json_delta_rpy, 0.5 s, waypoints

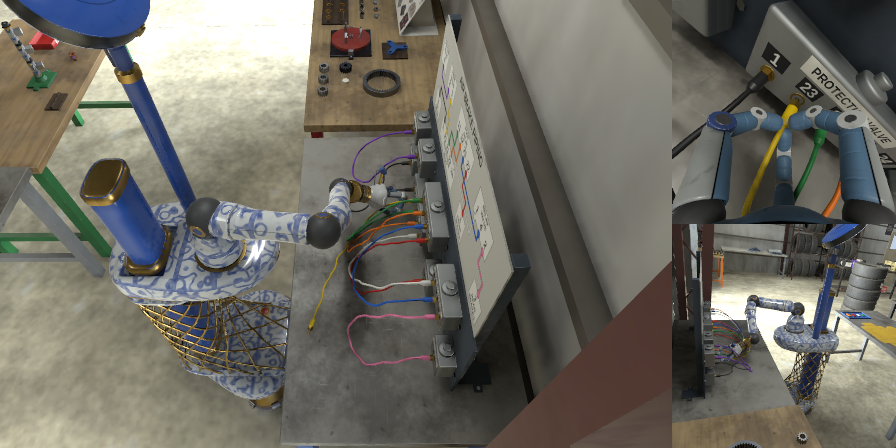R 646 256 70, 88 16 -45, 23 -97 8, 8, tips 0 -10 133, 12 7 132, -10 5 133. Base. Camera 475 -745 1305, -4 59 -81, 100 3 -3

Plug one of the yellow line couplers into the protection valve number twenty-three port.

{"arm": {"position": {"x": 3.5, "y": -0.1, "z": 1.7}, "rotation": {"roll": -0.1, "pitch": -0.1, "yaw": -0.2}, "grip": 0.00, "thumb": {"thumb_x": 0.0, "thumb_y": 5.0, "thumb_z": -3.0}, "index": {"index_x": -4.0, "index_y": -3.0, "index_z": -2.0}, "middle": {"middle_x": 5.0, "middle_y": -3.0, "middle_z": -4.0}}, "base": {"forward": -0.1, "left": 0.0, "turn_left": 0.0}}
